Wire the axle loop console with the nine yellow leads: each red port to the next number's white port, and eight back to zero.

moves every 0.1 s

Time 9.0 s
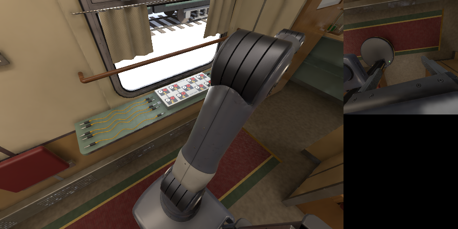C550 R590605362500600499575500566110e532531302 E459550

hold
B501496498
B504487494
R500500501 B509474488
B512462483
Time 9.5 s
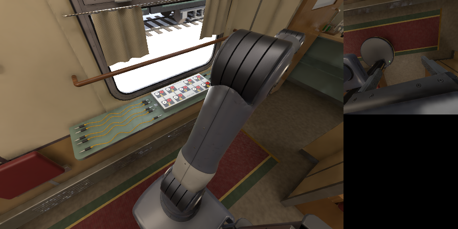C550 R590605362500600500575500566110e531531301 E459550

B515452479
B517445475
B519441473
B518440473
B517443475
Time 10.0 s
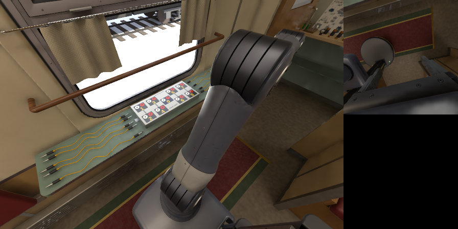C550 R590605362500600499575500566110e530531299 E459550

B516449477
B514457480
B510468485
B506480491
hold
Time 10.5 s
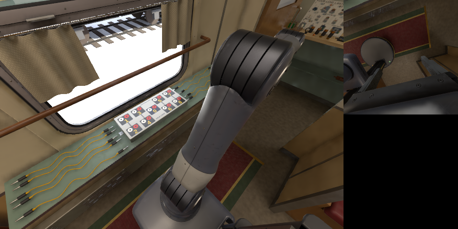C550 R589605361500600499575500566110e531531301 E459550

hold
hold
hold
hold
hold
hold
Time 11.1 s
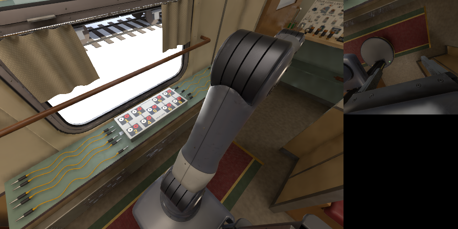C550 R590605362500600499575500566110e532531302 E459550

E510500
E535500
E568500
E599500
E616500
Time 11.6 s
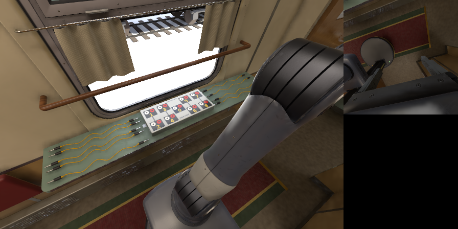C550 R624605330500600499591500541110e551531290 E476550

E617500
E598500
E565500
hold
hold
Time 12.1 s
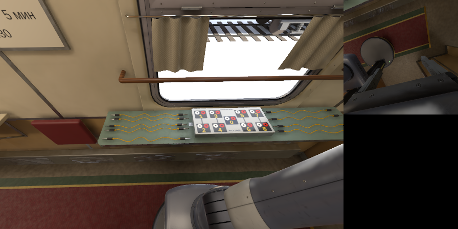C550 R653605272500600499600500500110e571531265 E500550

hold
hold
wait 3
R499502500
R499507500e500508500
R500514500e500515500
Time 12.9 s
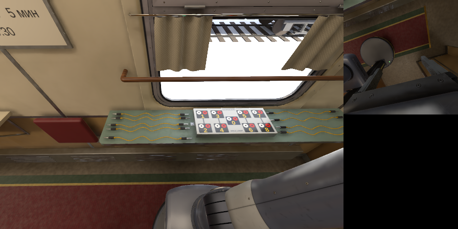C550 R654606271500600499600500500110e571530264 E500550

R500519500e500520500
R500523500e501521500
R499525501e501521500
R499523501e500521500
R499521500e500521500
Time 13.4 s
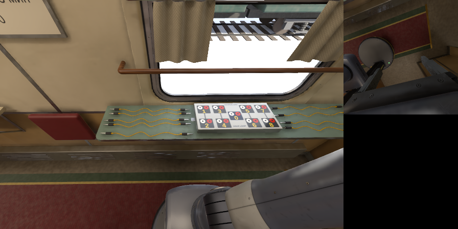C550 R654607271500600499600500500110e571530264 E500550

R500521500e500521500
R500519500e500520500
R499519500e500520500
R499519500e500520500
R500520500e500520500
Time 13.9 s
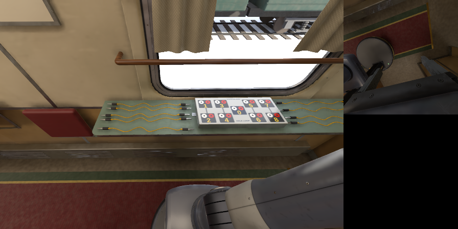C550 R654607271500600499600500500110e571530264 E500550

R500519500e500520500
R499520500e500520500
R499519501e500520500
R500519501e500520500
R500518500e500520500
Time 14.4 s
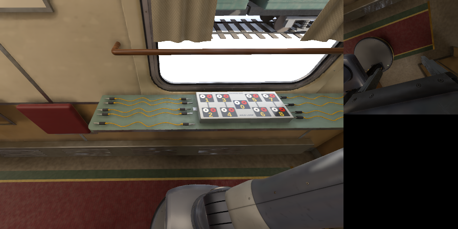C550 R654607271500600499600500500110e571530264 E500550

R499516500e499520500
R499510500e499517500
R499504500
hold
R500500500
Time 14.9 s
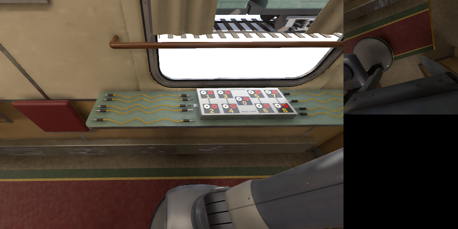C550 R654605271500600499600500500110e571531264 E500550

hold
hold
R493501506499497498460
R484501513498494497460
R473501521496489495460
R465502527495486493460
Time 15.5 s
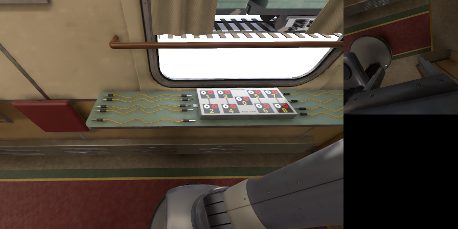C550 R648606276504600496600496509089e563529265 E500550

R460502531495484491460
R459502532495483491460
R460502532495483492460
R461502532495484492464
R461502531495484492500
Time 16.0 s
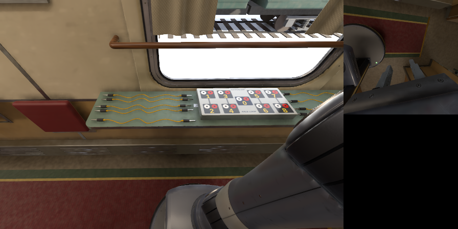C550 R626607293523597490590482540044e541525262 E500550

R461502531495484492500
R461502531495484492500
R460503532495483492500
R461503531495484493500
R461503531495484493500
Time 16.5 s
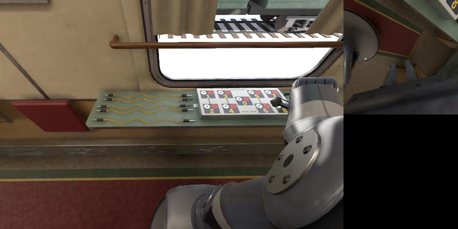C550 R605608310541591491570475567026e532526253 E500550

R461502531495484492500
R461502532495483492500
R461503532495483492500
R462503531494484493500
R462503532494484493500
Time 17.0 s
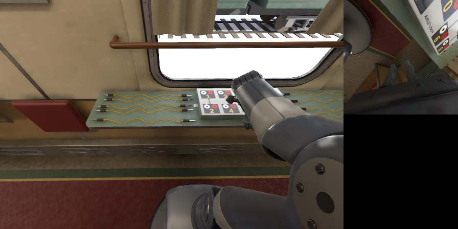C550 R584609327557582497542474587026e538526253 E500550

R461503533495484492500
R461503532495484492500
R461503532495484493500
R460505533495486494500
R459507534496488494500
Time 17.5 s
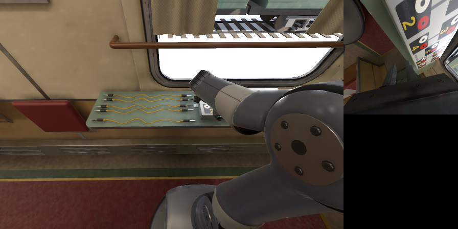C550 R562611345567573508511479597026e538526268 E500550

R459508535496488494500
R459507534496488495500
R459507534496489495500
R459507533497489494500
R459507533497488494500
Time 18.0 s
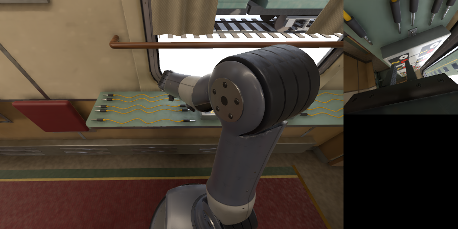C550 R539615363573566518488486598026e527530288 E500550

R459507534497488495500
R459507534496489495500
R459507534496489494500
R460507533497488495500
R462507531497489495500
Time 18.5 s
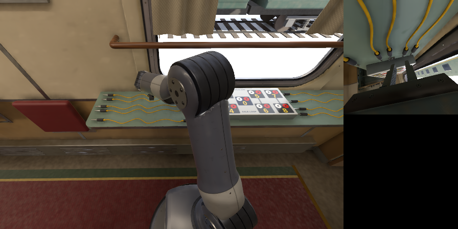C550 R516619382574560530466496594026e512540303 E500550

R470505525498491496500
R479503518499493497500
R490500508
R498500502500499500500
hold
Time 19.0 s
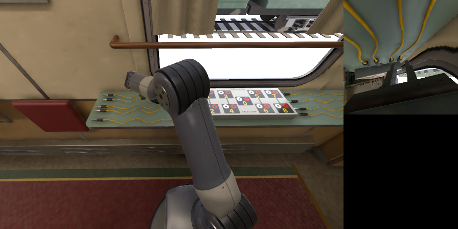C550 R506620390574557535457500590026e506546308 E500550

hold
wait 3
R502498499
hold
hold
hold
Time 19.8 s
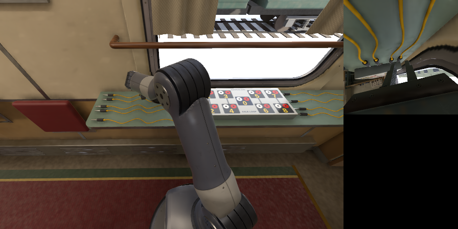C550 R507620390574557535457500590026e506546308 E500550

R507501502500503500500
R515503505500507500500
R523506508500511500500
R526508509500513500500
R523512507500510500500
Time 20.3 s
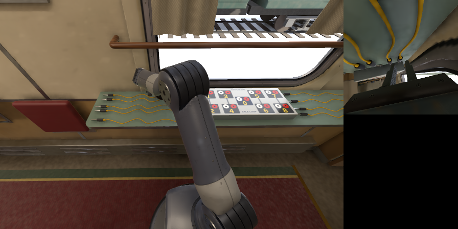C550 R515623393578557524470500596026e507550314 E500550

R516514504500506500500
R509511502
R504507501
R501503499
hold
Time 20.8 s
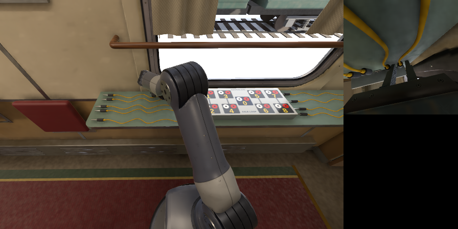C550 R519628395580557520476500597026e508553318 E500550

hold
hold
R500500499500500501474
hold
hold
hold
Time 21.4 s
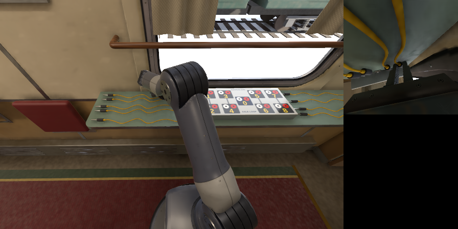C550 R519628395579557520476500597013e508553318 E500550

hold
hold
R501498499501501501500
R501494499503502502500
R501488501507504504500
R501483502511507506500
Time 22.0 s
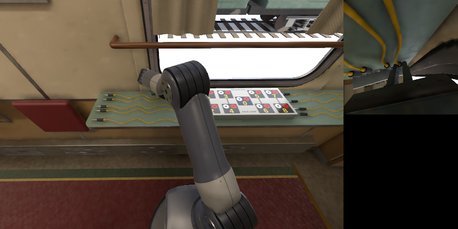C550 R519626395579558520478496597012e509551317 E500550

R501482501514508508500
R502485500515508509500
R502490499515508509500
R502492499515508509500
R503492499515508510500
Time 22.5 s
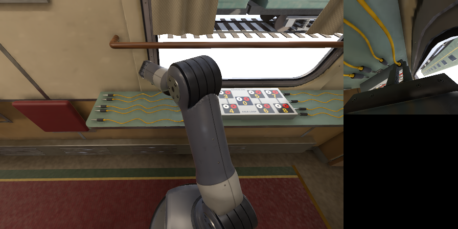C550 R520619395572564526497466594012e513545311 E500550

R503492499515508511500
R503492498515508511500
R503492498514507511500
R503492498514507511500
R504492498514507511500
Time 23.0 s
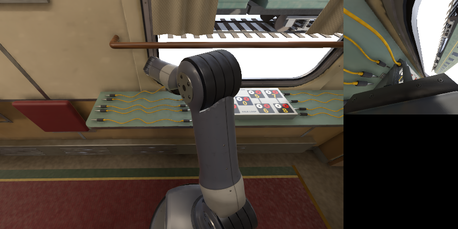C550 R521615395562570535519443580012e518539304 E500550

R504491497514507512500
R504491497513507513500
R504491497513507513500
R505491497513507513500
R506491496512507514500
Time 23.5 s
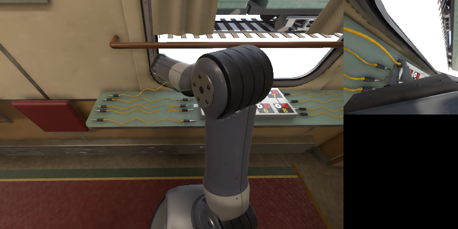C550 R523611394551573546543432560012e524534296 E500550

R506491496511507514500
R507492496511507514500
R509494497511507515500
R510495497509507516500
R510496497508508516500
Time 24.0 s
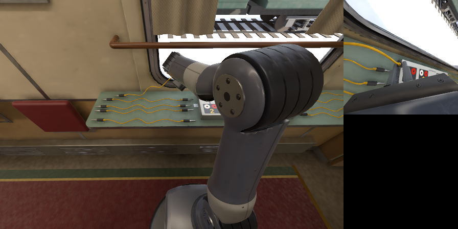C550 R527607392537575555568438539012e530529286 E500550

R511497498508508516500
R512497498507509516500
R512497498506509516500
R512498498505509516500
R512498498503510516500
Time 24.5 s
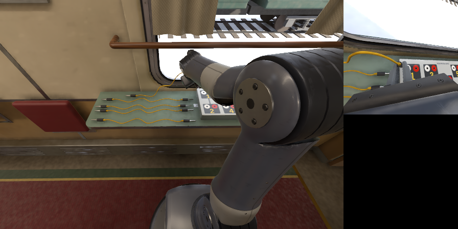C550 R533606391523577559589458519012e535528280 E500550

R512498498502511516500
R513499499502511516500
R513499499502511515500
R513499499501513515500
R512499498500513514500
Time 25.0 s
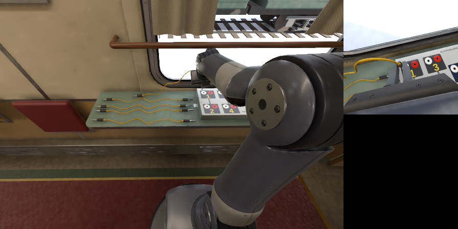C550 R539606391513580558599486497012e538527278 E500550

R510500499499511512500
R508500499499508509500
R505500499499506505500
hold
hold
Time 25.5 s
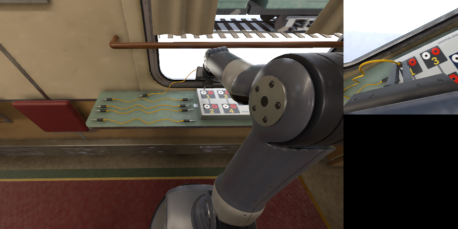C550 R543606390509583555599500484012e539527279 E500550

hold
hold
R500500500
hold
hold
R500500499
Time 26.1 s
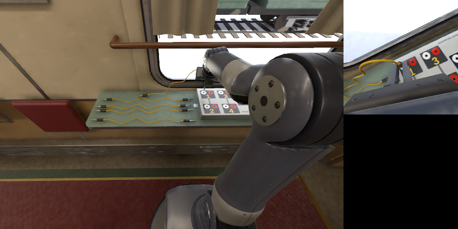C550 R543606390510583555599499484012e539527279 E500550

hold
hold
hold
hold
R501503500501500501500
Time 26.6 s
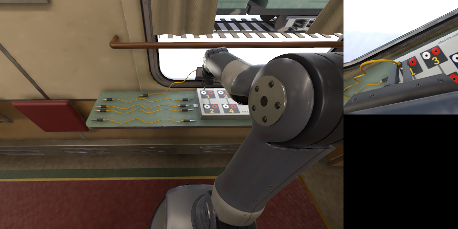C550 R543606390509583556599500484012e539527279 E500550

R501507499
R501510499501501500500
R501511499501501500500
R500509500
R501506500
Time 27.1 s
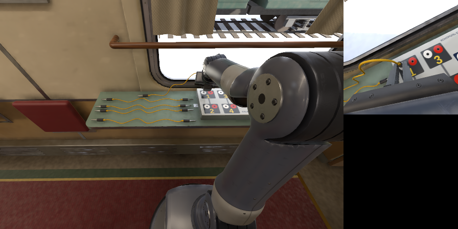C550 R543611390510582557599500483012e539527280 E500550

R500504499
hold
hold
R500502499
R500505499
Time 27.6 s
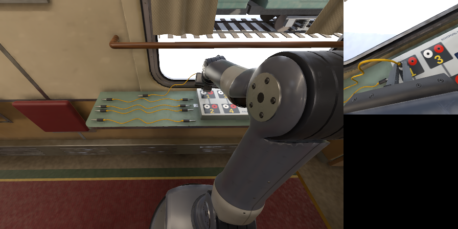C550 R543612390510582557599500483012e539527280 E500550

R500509499
R500511499
R500513499
R499510499
hold
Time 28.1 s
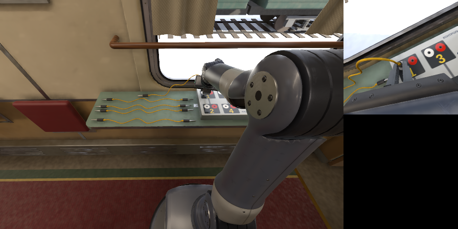C550 R543615391510581558599500483012e539528282 E500550

hold
R500513500
R500517500
R500520500
R500518499
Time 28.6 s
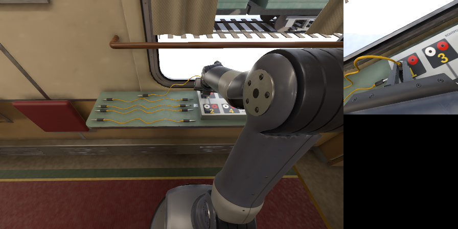C550 R543618391510580559599500483013e539528284 E500550

R499516499
R499514499
R499506499
R499498499
R500496499
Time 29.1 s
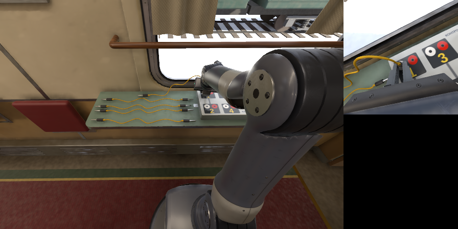C550 R543618390510582557599500483013e538528283 E500550

hold
hold
R499496499501500500510
R499496499501500500508
hold
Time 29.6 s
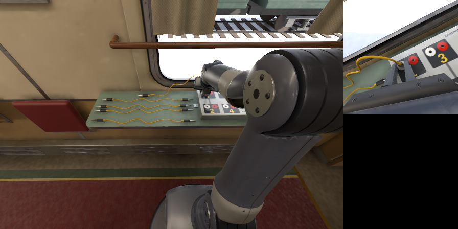C550 R543617390510582557599500483021e539528283 E500550

hold
hold
R501498497499500501500
R500494494499501502500
R499486488498504504500
R498477483497506507506
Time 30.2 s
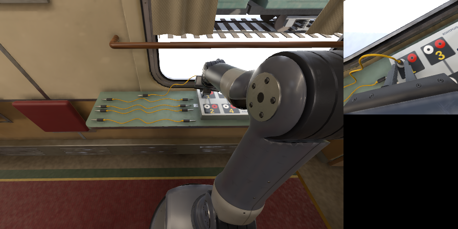C550 R543615388509582556598502482021e539527279 E500550

R497474481495509510500
R495476483494511512500
R491483487494511513500
R487490491494511513500
R484495494493512513500
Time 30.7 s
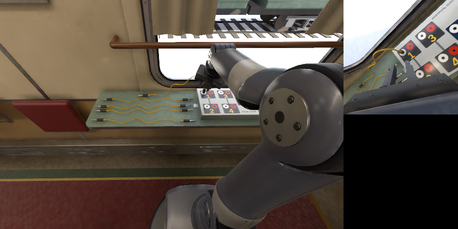C550 R538603380500589546590521461027e539526272 E500550

R482497495493511513500
R481499495493511513500
R481498495494512513500
R481498495494512513500
R481497495494511513500
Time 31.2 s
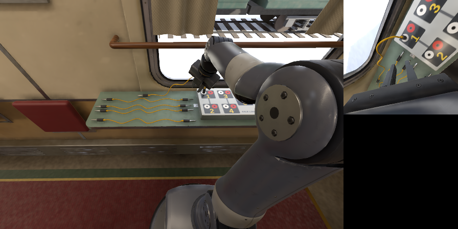C550 R528602377487592536572534439027e539526274 E500550

R481498496494511513500
R481498495493511514500
R482498495493511514500
R482498496494512513500
R482498496494512513500
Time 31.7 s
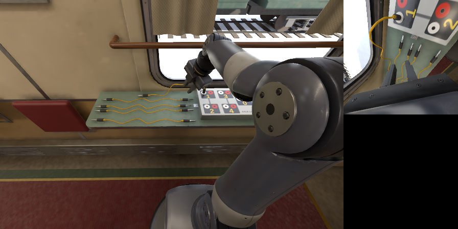C550 R518601375471591530547541422027e538527275 E500550

R481498495494511513500
R481498496494511513500
R481499497494512513500
R481502500493512513500
R481506505493511514500
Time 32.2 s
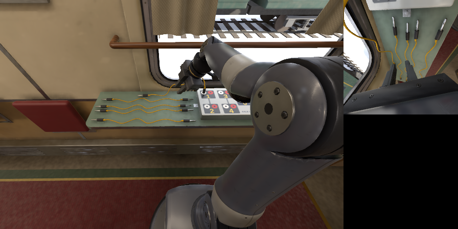C550 R507601374456585528518539410027e538527276 E500550

R481508509494511514500
R481509509494512513500
R481509509494512513500
R481509510494512513500
R480509510494511513500
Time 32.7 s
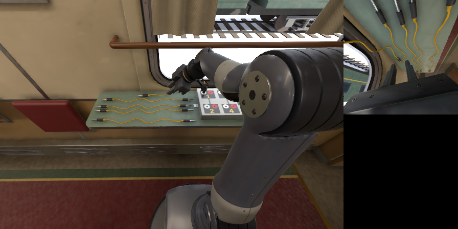C550 R496606379442576530489528405027e537528284 E500550

R480509509494511513500
R481510509494512514500
R482510509494512514500
R482512509494511513500
R482514509495511513500
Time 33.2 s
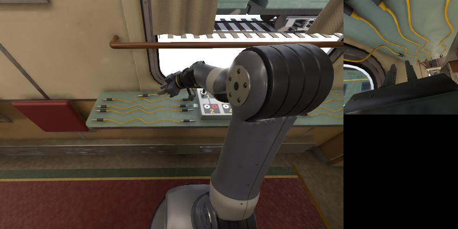C550 R485612384431564535464511408027e535531292 E500550

R486514507495510511500
R491510504496507508500
R495505502498504505500
hold
hold
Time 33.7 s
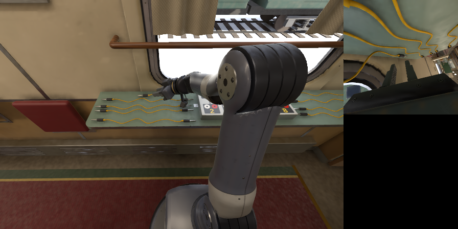C550 R481617386428557539452500412027e533533296 E500550

hold
hold
R493503504500497500500
R484507510500494500500
R475511517500490499500
R470514519500488499500
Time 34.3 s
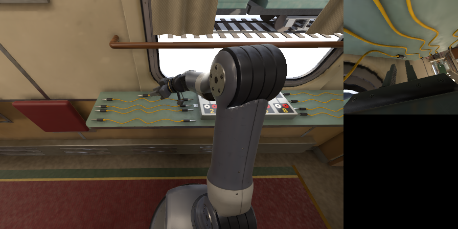C550 R474620391425557533460501408027e531537304 E500550

R473517516500490500500
R479518511500493500500
R489513505
R496508502
R500503500
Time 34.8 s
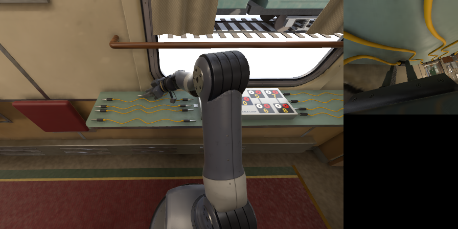C550 R465628396422558524471501404027e526544315 E500550

hold
hold
R501500499500500500474
hold
hold
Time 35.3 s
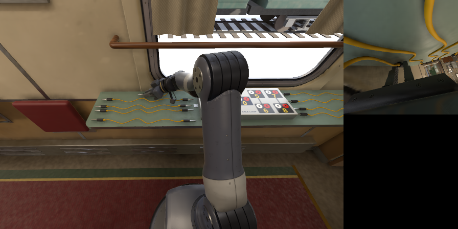C550 R465628396422558524471501404014e526544315 E500550

hold
R501499501501500500500
R501495501503499498500
R501489501505496496500
R505482500508493493500
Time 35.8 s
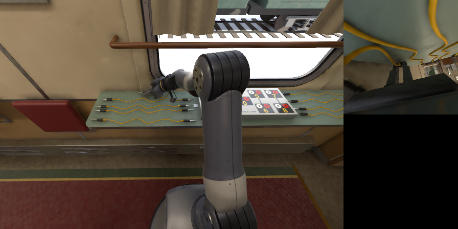C550 R465626396423559525473505404013e526544314 E500550

R512479499510491491500
R523481496512491489500
R533486493512490489500
R538488491512490488500
R538490491512491488500
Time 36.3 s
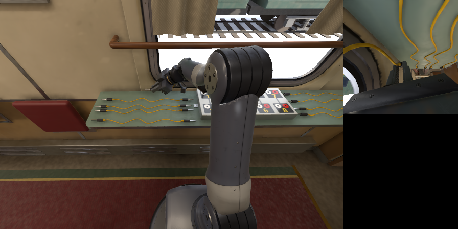C550 R478618394431568525493529404013e531538306 E500550

R538489491512490488500
R539489491512490488500
R539488491512491487500
R538489490511491487500
R539488490511491487500
